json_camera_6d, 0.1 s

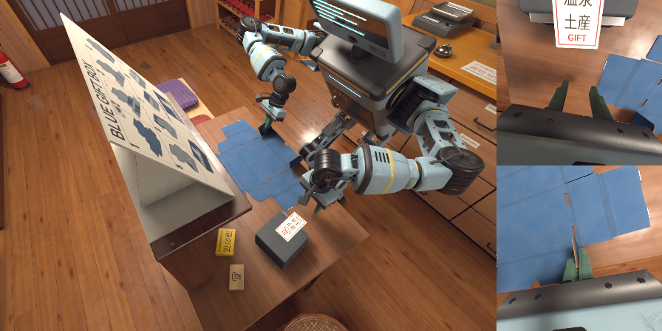R 70 -156 1068, -34 76 56, -50 -65 57, 3. L 211 128 813, 1 61 79, -53 -67 52, 40. Base. Camera 784, -1 -61 -79
{"right": {"position": [0.070, -0.156, 1.068], "rotation": [-0.797, 0.088, -0.597, -0.502, -0.648, 0.574], "gripper": 0.003}, "left": {"position": [0.211, 0.128, 0.813], "rotation": [-0.846, 0.429, -0.318, -0.534, -0.667, 0.519], "gripper": 0.040}, "base": [0.000, 0.000, 0.000]}

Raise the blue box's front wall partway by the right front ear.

{"right": {"position": [0.060, -0.152, 1.065], "rotation": [-0.877, 0.325, -0.354, -0.478, -0.661, 0.578], "gripper": 0.000}, "left": {"position": [0.209, 0.128, 0.813], "rotation": [-0.846, 0.427, -0.320, -0.533, -0.665, 0.522], "gripper": 0.040}, "base": [0.000, 0.000, 0.000]}
